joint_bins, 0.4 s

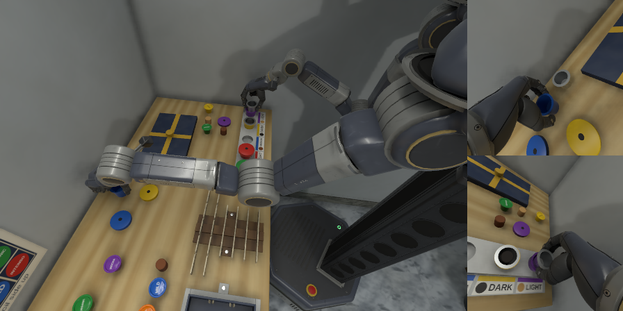R joints -4 15 -13 99 -2 -76 8, 508 -92 63, 2 0 -100, 98 17 2, 30, tips 16 25 124, 24 69 126, 7 69 125, -11 42 57, -22 41 52. L joints 24 42 14 54 8 -61 -29, 616 460 31, 2 0 -100, -98 -17 -2, 45, tips 15 -18 124, 24 -78 125, 6 -78 125, -10 -40 65, -21 -39 59. Torso joints 565. Base. Camera 162 528 595, 36 -53 -77, -80 -60 4

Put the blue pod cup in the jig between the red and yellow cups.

128 128 128 128 128 128 128 84 127 121 129 128 132 128 128 132 129 128 128 128 128 128 128 128 128 128 128 128 128 128 66 128 120 128 128 137 128 128 136 128 128 128 128 128 128 128 128 128 128 128
